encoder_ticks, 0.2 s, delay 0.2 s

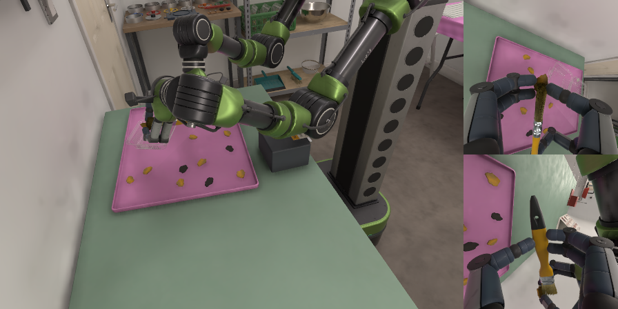R joints -35 48 76 12 -103 -60, 604 287 1010, 0 87 -49, -25 48 84, 15, tips 0 -17 129, 12 16 130, -12 16 130. L joints 23 43 81 77 -98 97, 739 292 1031, 50 -43 -75, 0 -87 50, 12, tips 0 15 129, 12 -14 130, -12 -14 130. Torso joints 508. Base. Camera 663 900 1411, -14 -75 -64, -97 25 -7
1655,2590,2908,2183,882,1362,15,0,-17,129,12,16,130,-12,16,130,2306,2543,2968,2929,935,3147,12,0,15,129,12,-14,130,-12,-14,130,508,0,0,2048

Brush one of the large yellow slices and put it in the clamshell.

1657,2599,2895,2183,886,1360,0,0,-5,123,12,4,123,-12,6,125,2306,2543,2969,2929,934,3148,0,0,9,126,12,-10,128,-12,-10,129,508,0,0,2048
